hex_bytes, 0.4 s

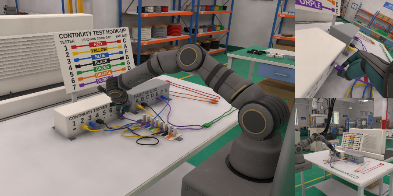R -101 492 1028, -28 93 23, 67 2 75, 1, tips 12 29 104, 13 49 106, 6 38 53. Base. Camera 525, 1 37 93, 100 -3 0

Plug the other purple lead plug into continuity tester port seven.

8577EF8277FB7F7807FFF800800800800800800800800800800800800
